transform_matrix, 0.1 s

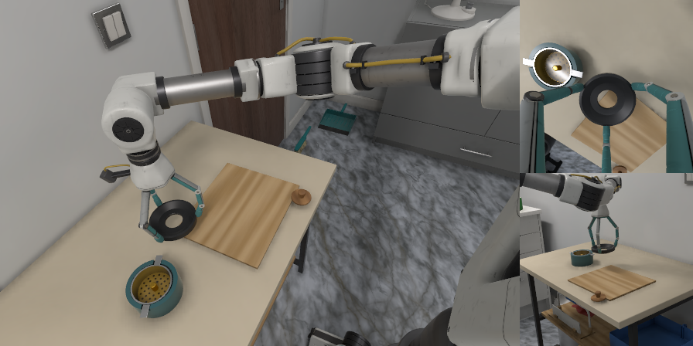R 585 16 104, 1 0 -100, 30 -95 0, 103, tips 0 -56 199, 51 30 200, -51 30 199. Camera 157 227 680, 42 -56 -72, -83 -56 -5
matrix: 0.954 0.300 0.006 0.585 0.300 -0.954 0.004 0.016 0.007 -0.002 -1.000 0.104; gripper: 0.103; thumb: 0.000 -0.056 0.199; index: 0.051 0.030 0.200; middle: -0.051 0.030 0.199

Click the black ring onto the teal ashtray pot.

matrix: 0.966 0.258 -0.003 0.553 0.258 -0.966 0.002 0.075 -0.002 -0.002 -1.000 0.112; gripper: 0.089; thumb: 0.000 0.000 0.185; index: -0.022 -0.013 0.171; middle: 0.022 -0.011 0.172
